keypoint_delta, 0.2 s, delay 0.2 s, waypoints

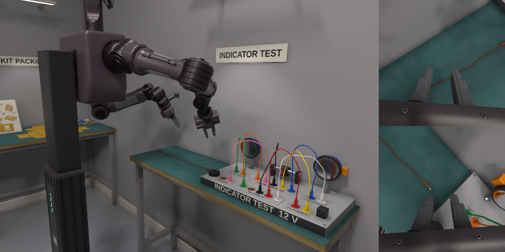R 106 302 1250, 23 84 49, 96 -29 4, 26. L -60 298 1469, 53 82 22, 13 18 -98, 28. Base. Camera 1316, 0 21 98, 100 -1 0

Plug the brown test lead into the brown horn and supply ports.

R478555522548511458537483489 L463553553470516525495494518 B500500500
